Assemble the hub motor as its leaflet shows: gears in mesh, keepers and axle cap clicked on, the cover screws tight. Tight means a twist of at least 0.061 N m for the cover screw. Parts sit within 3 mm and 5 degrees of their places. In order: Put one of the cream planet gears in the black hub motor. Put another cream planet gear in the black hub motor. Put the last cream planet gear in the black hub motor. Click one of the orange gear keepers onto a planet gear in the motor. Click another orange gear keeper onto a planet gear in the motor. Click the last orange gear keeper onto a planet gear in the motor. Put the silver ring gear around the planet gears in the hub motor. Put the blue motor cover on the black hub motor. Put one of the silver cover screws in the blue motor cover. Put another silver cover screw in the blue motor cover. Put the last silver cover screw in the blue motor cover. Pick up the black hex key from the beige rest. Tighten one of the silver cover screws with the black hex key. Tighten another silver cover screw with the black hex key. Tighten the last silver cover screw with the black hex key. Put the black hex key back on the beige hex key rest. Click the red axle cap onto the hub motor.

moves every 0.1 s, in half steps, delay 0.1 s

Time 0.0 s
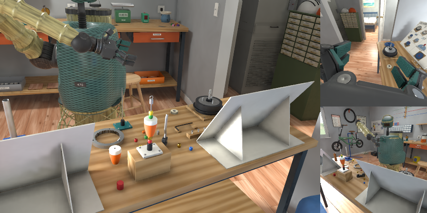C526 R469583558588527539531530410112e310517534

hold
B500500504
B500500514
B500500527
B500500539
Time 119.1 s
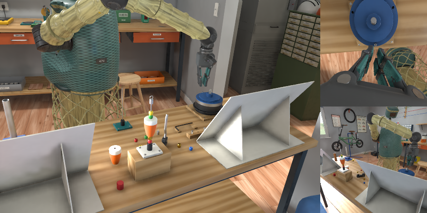C526 R557620574500600500400500492013e456517527

R494480426500488500500
R492494396500484500503
R489500385500482500500
R488500381500480500500
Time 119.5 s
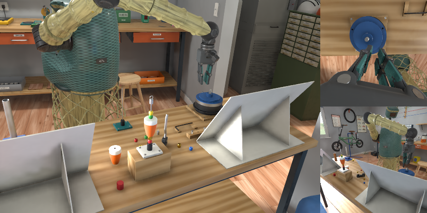C526 R556613559500600500401500484018e449517518

R488500381500480500500
R488502381500480500505
R488502383500482500500
R489504385498482500500
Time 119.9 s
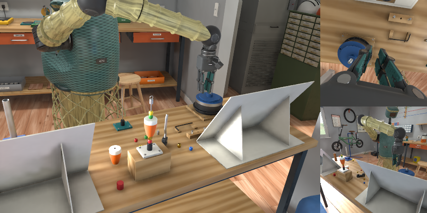C526 R553613532501600501405501469023e440522505

R490518400498484500500
R492538424498488500500
R496556450498492500500
R498566472498494500504
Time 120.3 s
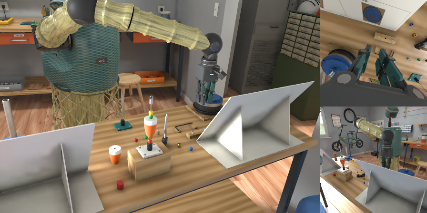C526 R550617510500600501409501458023e434529496

R499566488
R500562496500500500500
R500544500500500500497
R500528502
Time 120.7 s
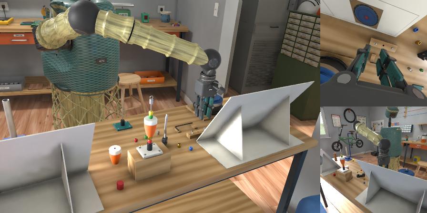C526 R549631506500600500411500455027e436537494

R500510502
R500502502
hold
hold
hold
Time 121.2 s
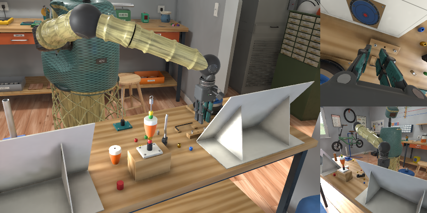C526 R549635506500600500411500455024e436539494

hold
R500512500500500500492
R502524500500500500490
R502528500
R500522502
